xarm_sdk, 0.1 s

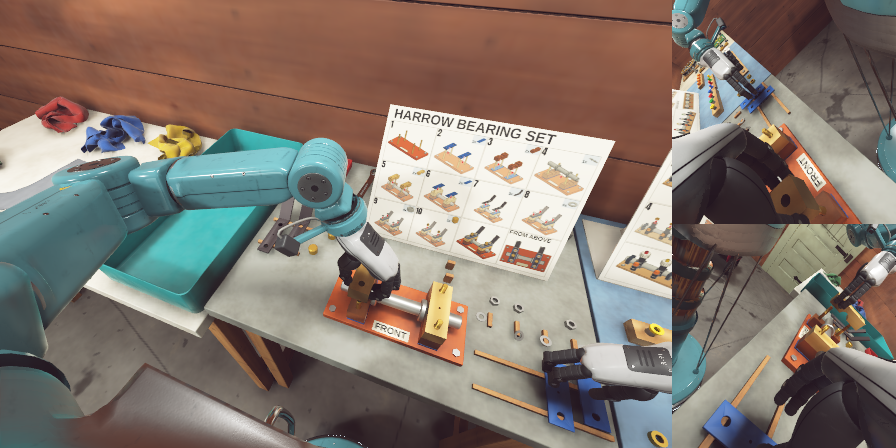R 359 -279 66, 0 0 -100, 2 100 0, 41, tips 15 19 124, 21 75 125, 4 75 125. L 368 76 128, 0 15 -99, 0 99 15, 30, tips 14 -25 124, 21 -70 125, 4 -71 126. Base. Camera 126 28 564, 61 24 -75, 36 -93 0
right.set_servo_cartesian([358.5, -278.7, 65.7, 180.0, -0.1, 178.9])
right.set_gripper_position(365)
right.move_thumb(15.2, 18.7, 123.8)
right.move_index(21.5, 75.0, 125.0)
right.move_middle(4.4, 74.9, 125.1)
left.set_servo_cartesian([367.7, 75.8, 128.4, 171.3, -0.1, -180.0])
left.set_gripper_position(270)
left.move_thumb(13.8, -24.7, 123.9)
left.move_index(20.9, -69.7, 125.0)
left.move_middle(3.7, -70.5, 125.6)
base.move(0.0, 0.0, 0.0)

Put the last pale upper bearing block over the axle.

right.set_servo_cartesian([358.5, -278.8, 65.6, 180.0, -0.1, 178.8])
right.set_gripper_position(362)
right.move_thumb(15.3, 18.5, 123.9)
right.move_index(21.4, 75.1, 124.8)
right.move_middle(4.4, 75.0, 125.0)
left.set_servo_cartesian([367.5, 75.5, 127.9, 171.5, 0.8, -179.7])
left.set_gripper_position(141)
left.move_thumb(16.4, -54.8, 113.0)
left.move_index(20.1, -49.6, 118.6)
left.move_middle(4.3, -58.1, 121.2)
